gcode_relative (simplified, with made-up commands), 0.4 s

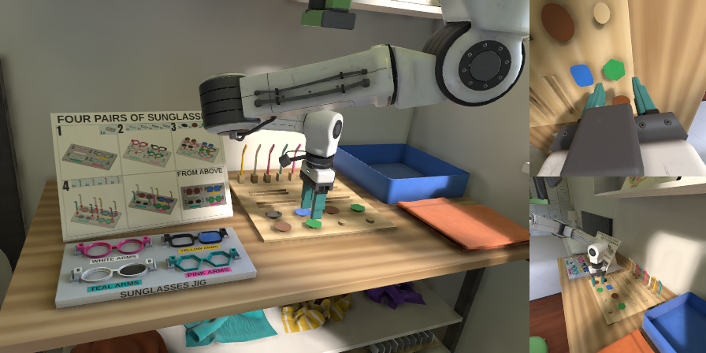R 665 69 68, 0 1 -100, -99 -12 0, 50. Base. Camera -172 419 508, 90 -23 -37, -21 -97 9

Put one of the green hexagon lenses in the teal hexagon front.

G91 G1 X4.6 Y-11.8 Z-15.5
